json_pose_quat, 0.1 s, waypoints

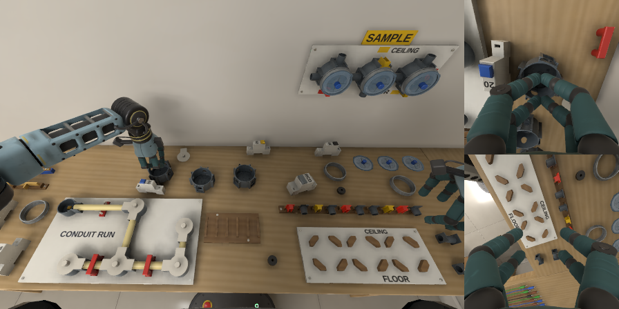R 298 -441 1071, 0 0 -100, 94 -35 0, 49, tips 18 -33 131, 19 33 131, -19 33 131, -19 -33 131. L 524 259 919, 1 0 -100, 100 3 1, 0, tips 18 5 131, 19 -7 131, -19 -7 131, -19 6 131. Base. Head 0 52. Camera 128 -1 1476, 61 0 -79, 0 -100 0
{"right": {"position": [0.298, -0.441, 1.071], "rotation": [0.000, 0.823, 0.568, -0.002], "gripper": 0.049, "thumb": [0.018, -0.033, 0.131], "index": [0.019, 0.033, 0.131], "middle": [-0.019, 0.033, 0.131], "ring": [-0.019, -0.033, 0.131]}, "left": {"position": [0.524, 0.259, 0.919], "rotation": [0.001, 0.698, 0.716, 0.003], "gripper": 0.000, "thumb": [0.018, 0.005, 0.131], "index": [0.019, -0.007, 0.131], "middle": [-0.019, -0.007, 0.131], "ring": [-0.019, 0.006, 0.131]}, "base": [0.000, 0.000, 0.000], "head": [-0.001, 0.909]}

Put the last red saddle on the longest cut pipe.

{"right": {"rotation": [0.000, 0.822, 0.570, -0.003]}, "left": {"position": [0.527, 0.262, 0.936], "rotation": [-0.002, 0.700, 0.714, 0.001], "thumb": [0.018, 0.007, 0.130], "index": [0.019, -0.007, 0.130], "middle": [-0.019, -0.008, 0.130], "ring": [-0.019, 0.007, 0.130]}, "base": [0.000, -0.001, 0.000], "head": [-0.003, 0.905]}
